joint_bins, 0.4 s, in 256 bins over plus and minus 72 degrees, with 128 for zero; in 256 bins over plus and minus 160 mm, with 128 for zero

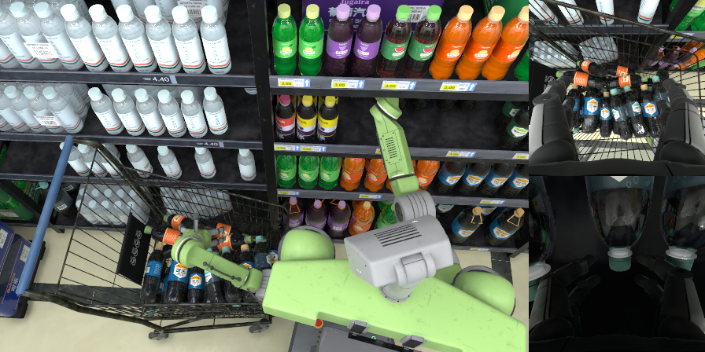R joints -27 50 31 30 -38 -33 -39, 866 102 1274, 99 11 0, -11 99 0, 59, tips 18 -38 147, 18 36 147, -18 35 147, -18 -35 147. L joints 91 5 12 116 107 -160 102, 208 586 952, 53 16 -83, 20 -98 -6, 126, tips 18 74 147, 18 -74 147, -18 -74 147, -18 74 147. Torso joints 715. Base. Camera -257 151 2432, 44 17 -88, 27 -96 -5

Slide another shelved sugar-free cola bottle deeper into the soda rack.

126 100 154 142 143 115 118 114 128 129 128 128 128 128 128 128 128 128 128 128 128 128 128 128 128 128 128 255 128 128 128 128 128 128 128 128 128 128 128 128 128 128 128 128
